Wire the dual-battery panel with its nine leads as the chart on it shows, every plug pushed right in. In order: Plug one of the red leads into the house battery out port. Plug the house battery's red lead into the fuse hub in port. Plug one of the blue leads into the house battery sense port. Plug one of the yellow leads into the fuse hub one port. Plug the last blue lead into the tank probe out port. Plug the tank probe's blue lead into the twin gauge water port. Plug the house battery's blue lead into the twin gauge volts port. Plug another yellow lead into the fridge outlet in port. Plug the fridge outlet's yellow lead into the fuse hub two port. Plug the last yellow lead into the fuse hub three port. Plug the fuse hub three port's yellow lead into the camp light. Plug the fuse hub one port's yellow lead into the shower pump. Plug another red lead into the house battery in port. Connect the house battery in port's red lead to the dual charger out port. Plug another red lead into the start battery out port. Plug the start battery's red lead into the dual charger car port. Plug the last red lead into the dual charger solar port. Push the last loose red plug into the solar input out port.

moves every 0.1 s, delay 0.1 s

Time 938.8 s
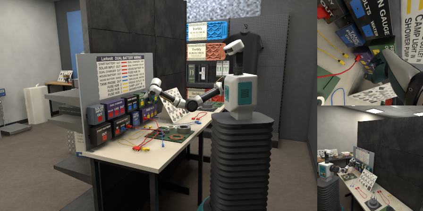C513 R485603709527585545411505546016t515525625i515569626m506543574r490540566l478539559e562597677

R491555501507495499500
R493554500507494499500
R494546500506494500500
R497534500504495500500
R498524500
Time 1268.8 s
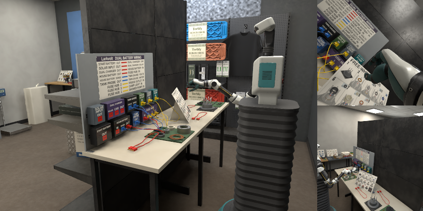C513 R569578756428562530435424502016t514525625i515569625m506543574r490540566l479539559e679603706

hold
R498500500
hold
hold
hold
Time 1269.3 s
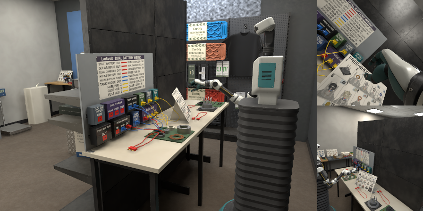C513 R571578758429563532435424503016t514525625i515569625m506543574r490540566l479539559e681603705

hold
R500501498
R500507499e502508502
R500516499e502517502
R500525499e502525502
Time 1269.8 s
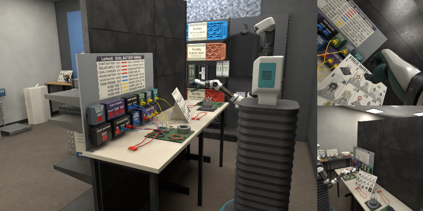C513 R571579757429562532435424503016t514525625i515569625m506543574r490540566l479539559e681604705

R500528499e502527501
R500526499e502525501
R500523499e502523502
R500520498e501522502
R500520498e501523503
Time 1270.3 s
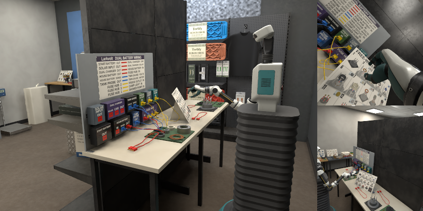C513 R571593758429563532435424503016t514525625i515569625m506543574r490540566l479539559e681616705

R500521498e501524503
R500522499e501524504
R500520499e501524504
R500519499e501523504
R501515499e500522505
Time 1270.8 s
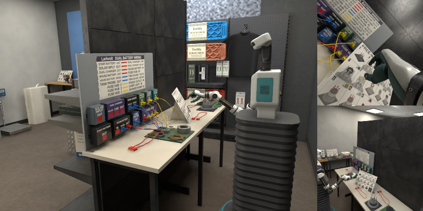C513 R571604757429563532435424503016t514525625i515569625m506543574r490540566l479539559e681628705

R501508498e500517506
hold
hold
hold
hold
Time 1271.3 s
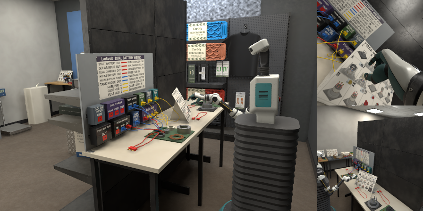C513 R571608757429563532435424503016t514525625i515569625m506543574r490540566l479539559e681635707

hold
R499507498498500500500
R498516497496500500500
R498529495493501500500
R498537493492502500500
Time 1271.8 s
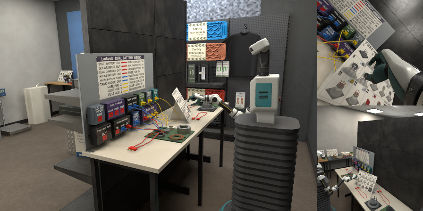C513 R571611757429564530435425505016t514525625i515569625m506543574r490540566l479539559e681635706

R500544491491503501500
R501543490491503503500
R503536492493503504500
R503524494496503504500
R502512496
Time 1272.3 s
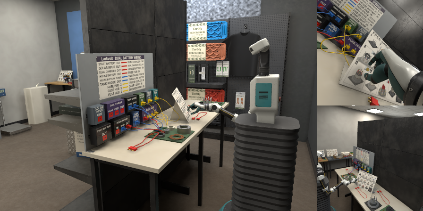C513 R571631753428565524437424518016t514525625i515569625m506543574r490540566l479539559e684639696

hold
hold
R496502499t501506500i500495500
R492504498
R489506498t501506500i500495500
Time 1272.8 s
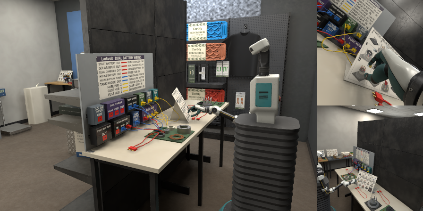C513 R571635753427564524439423520015t515526625i515568625m506543574r490540566l479539559e685640694

R489505498t500505500i500495500
R491505499t500505500i500495500
R492504499t499505500i500495500
R493504499t500505500i501494500
R492503499t500505500i501494500
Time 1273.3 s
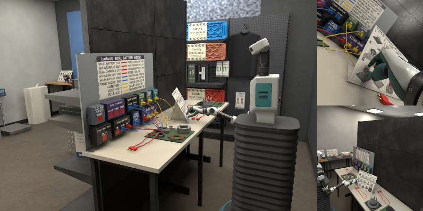C513 R566638752427564524439423520002t515535625i516560626m506543574r490540566l479539559e680640692

R491502499t500505500i501494500
R489500498t500505500i501494500
R487499498t500505499i500496499
R485499498t501509497i501491497m500500498r500500498l500501498
R482498499i501492497m500500497r500500497l501500497
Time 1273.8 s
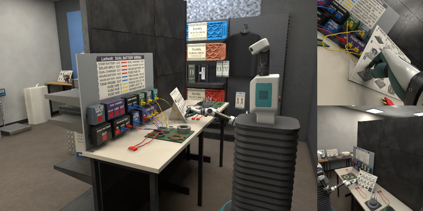C513 R561639752427564524439423520000t515541625i517553626m506543574r490540566l479539559e675639691

R481499499t500505498i501495498m500500497r500500497l501500497
R479498499m500500497r500500497l500500498
R479498499i501496499m500500497l500501498
R480498498r500501498
R481498498t501504498
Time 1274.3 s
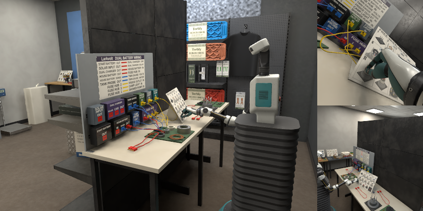C513 R552639752427564524439423520000t515541624i517552625m506543570r490540561l479540556e666637691

R483498498
R484498498
R488499499
R491499499i500497499
R494499499
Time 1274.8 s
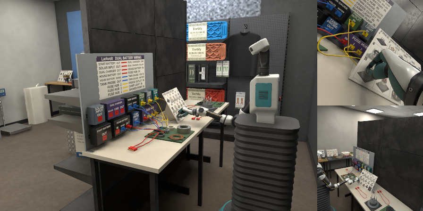C513 R543639752427564524439423520000t515541624i517552626m506543569r490541560l479540555e658634691

R496498499
R498498499t500504499i501497499
hold
hold
hold
R507495499t500502499i500500499
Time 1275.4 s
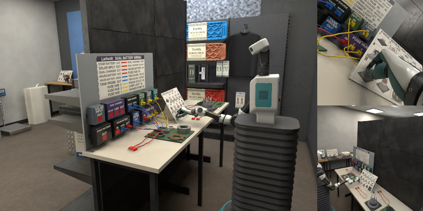C513 R541639752427564524439423520000t515540624i517552626m506543569r490541560l479540555e656633691

R514491499t500492500i499509501m500500502r500500502l500500502
R523487499500500500500t500481500i498520501m500500505r500498503l500499504
R528484500499500499500t500479500i498521500m500500505r500498504l500499504
R529475512495497498500m500500502
R526468525490494496500m500500501r500500502
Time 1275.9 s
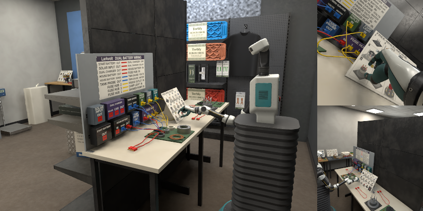C513 R550634752428565523438424521019t515523624i515571626m506543573r490539564l479539559e663636691

R525468538485491492500t500498500
R527476543480489487500r500501501
R531485542477490484500
R535492537475491483500i500499500
R539500530475494484500t500501500
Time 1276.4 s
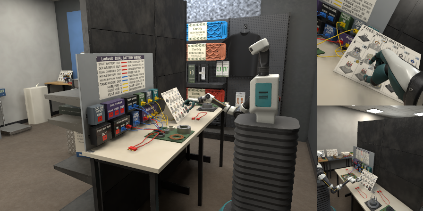C513 R564625770440580491422445531025t515519624i515575625m506543574r490540566l479539559e672626719

R542504527475495484500
R546511523474497484500
R548514520474498486500
R547515516476500488500
R541512512479501490500
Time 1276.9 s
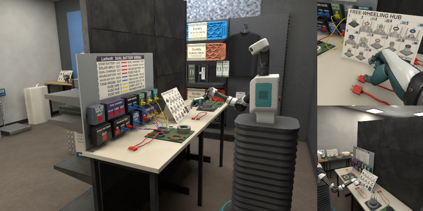C513 R586630781463580453410483541024t515520624i515574625m506543574r490540566l479539559e680611737

R532509507484501493500
R523506504489500495500
R513502501494500497500
hold
hold
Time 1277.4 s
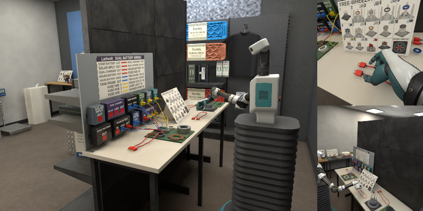C513 R598633784470571437410501544024t515520624i515574625m506543574r490540566l479539559e685605742

hold
R496505490
R492512482
R489517476
R489515476
R490515476
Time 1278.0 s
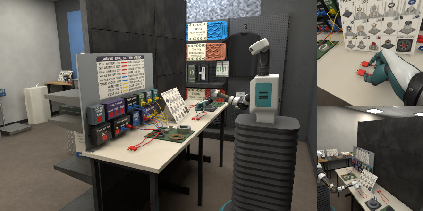C513 R596638779470572437410501544024t515520624i515574625m506543574r490540566l479539559e686609739

R491516478
R494517485
R497517493
R500514498
R501511499
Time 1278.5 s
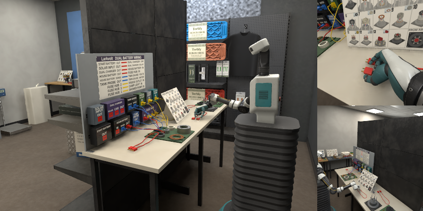C513 R592646771470572437410501544024t515520624i515574625m506543574r490540566l479539559e685615734

R501506499
R501505498
hold
hold
R500500499500500500500
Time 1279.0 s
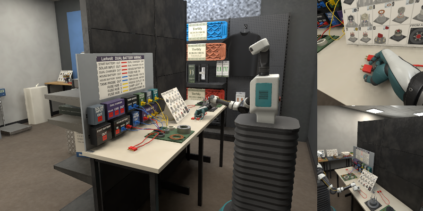C513 R592650771470572437410500544024t515520624i515574625m506543574r490540566l479539559e685616734

hold
Ri499501500
hold
hold
Rt500504500i500495500
R500498499501500500500
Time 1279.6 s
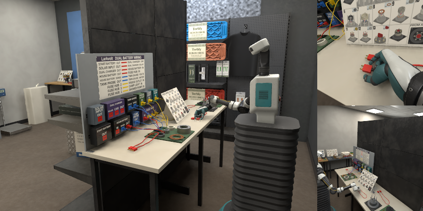C513 R592651771470571437410500544024t515519624i515573625m506543574r490540566l479539559e684616733

Rt500504500i500495500
R501498498t500504500i500495500
Ri500495500
Rt499503500i500494500
Rt499503500i500494500
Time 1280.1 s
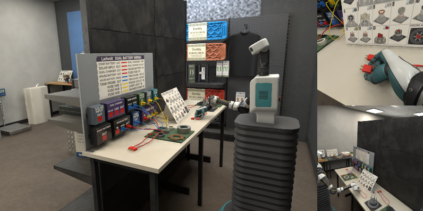C513 R592651771470572438410500544015t516525624i515567626m506543574r490540566l479539559e685616733

Rt499504500i500494500
Rt500505499i501493498
Rt502517495i503482493m500500498r500500498l500500498
Rt503527490i505474488m500500497r500500497l501500497
Rt501519494i502483493m500500497
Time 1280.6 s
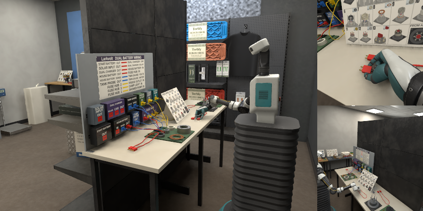C513 R592650771470572438410500544011t516526624i516562625m506543573r490540565l479539559e685616733

R500494498t500514496i502488496m500500497r500500497l501501497
R500490498m500500497r500500497
R500485499t501513497m500500497l500500498
R501482499m500500497r499500497l500500498
R500480499
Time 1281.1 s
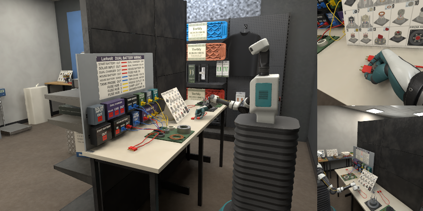C513 R592648771470572438410500544011t515527624i515562625m507543569r491540561l479540555e685616734

R501482498m500500497r500501497l500501498
R500487498
Rm500500497r500501498l500501498
hold
hold
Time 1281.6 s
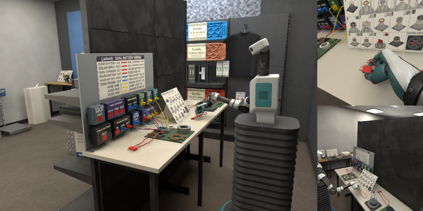C513 R592642771470572438410500544011t515527624i515562625m507544565r490541557l479541552e687614735

Rm500501499r500502499l500501500
hold
R501497499
R501490499
R500481499
R499471502500501498500
R499463507500503497500
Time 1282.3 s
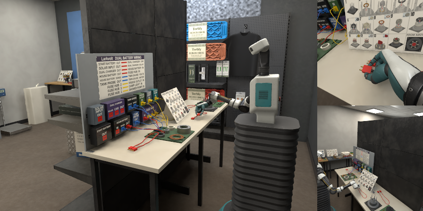C513 R592639772470572438410500544012t515527624i515562625m507545563r490543556l478542551e687613736

R497454517500505495500
R496449525499508493500
R495445528498510491500
R496444527497513490500
R497441526496515490500t502517495i503485495
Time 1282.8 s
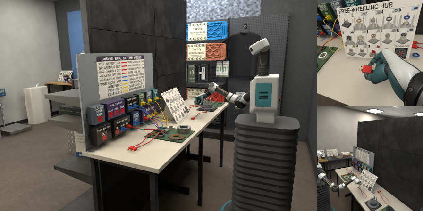C513 R590618781470574439415509552012t515527624i515562625m507545563r490543556l478542551e679605741

R497441523495517490500t502520494i503482494
R497441520494518491500t503523493i504479492
R497440518494520491500t503525491i504476490
R498439517494522492500t503528490i504473488
R498438515495525493500t504529489i502471487
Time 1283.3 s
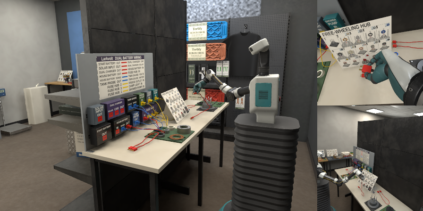C513 R588590793465574442437527572011t515528624i519563626m507545563r490543556l478542551e661587745

R499439513496526495500i500471486
R499439512498527496500t507528489
R499440510500527498500
R499439508502527499500
R500438505504527500500
